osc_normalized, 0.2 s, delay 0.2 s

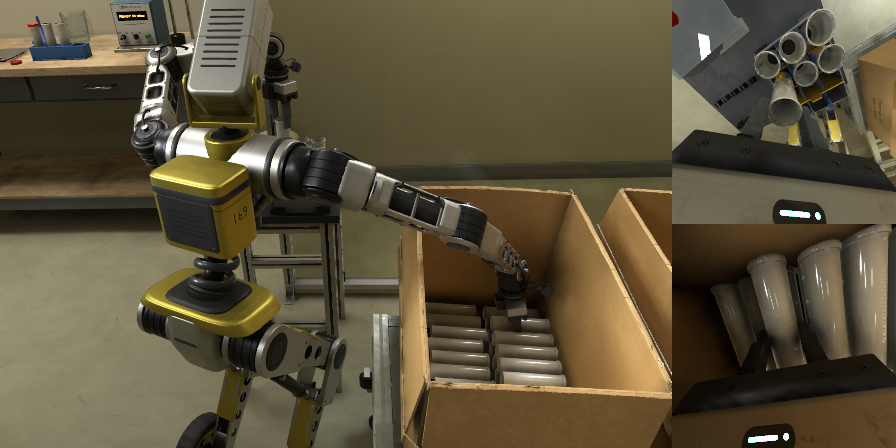R 396 -575 482, 18 -13 -97, -92 -38 -12, 41. L 422 126 948, 1 -1 -100, -35 -94 0, 41. Base. Camera -796 -694 1483, 75 41 -51, 46 -89 -4

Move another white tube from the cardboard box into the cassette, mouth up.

[-0.043, 0.010, 0.302, -0.006, -0.001, 0.015, 0.50, 0.001, 0.007, -0.176, 0.000, 0.000, 0.000, 0.48, 0.000, 0.000, 0.000]
